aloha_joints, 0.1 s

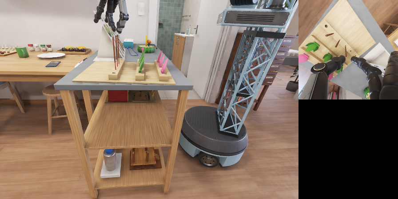R joints -57 50 -18 77 10 53 63, 636 574 1050, 9 -4 -100, 91 -40 10, 15, tips 0 -20 176, 30 122 159, 0 18 178, -30 125 156. Torso joints 625. Base. Camera 262 1193 1072, 27 -83 -48, -94 -33 5
[-0.996, 0.877, -0.307, 1.340, 0.180, 0.926, 1.106, 0.10, 0.000, -0.020, 0.176, 0.030, 0.122, 0.159, 0.000, 0.018, 0.178, -0.030, 0.125, 0.156, 0.625, 0.000, 0.000, 0.000]

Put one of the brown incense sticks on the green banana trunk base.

[-0.989, 0.887, -0.296, 1.350, 0.186, 0.907, 1.093, 0.10, 0.000, -0.020, 0.176, 0.030, 0.125, 0.156, 0.000, 0.017, 0.178, -0.030, 0.125, 0.157, 0.625, 0.000, 0.000, 0.000]
